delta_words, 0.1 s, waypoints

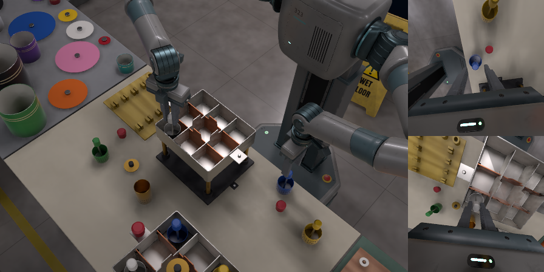R -101 1063 807, 0 100 0, 86 0 -52, 23. L 290 1157 682, 0 100 0, -71 -1 -70, 50. Base. Camera 2111, 0 82 57, 100 -1 0

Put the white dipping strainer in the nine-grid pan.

R down 2 tipaway 0 open 18 L near 1 tipleft 1 B501500501
